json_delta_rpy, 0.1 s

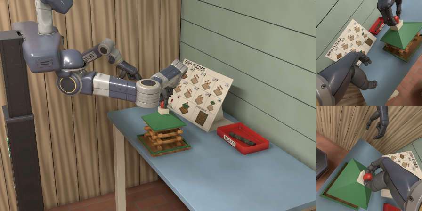R 532 -82 213, 0 -1 -100, 1 100 -1, 18, tips 15 30 124, 24 62 125, 7 64 126, -10 40 59, -21 40 54. L 456 163 226, 0 0 -100, -94 35 0, 60, tips 15 -9 124, 24 -84 126, 6 -85 126, -10 -40 66, -21 -39 59. Base. Camera -254 -1771 1021, 38 84 -40, 91 -41 1

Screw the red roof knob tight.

{"right": {"position": {"x": -1.1, "y": 0.6, "z": -0.2}, "rotation": {"roll": 0.2, "pitch": -0.1, "yaw": -8.4}, "grip": 0.04, "ring": {"ring_x": 0.1, "ring_y": 1.0, "ring_z": -2.5}, "little": {"little_x": -0.5, "little_y": 0.3, "little_z": -1.2}}}
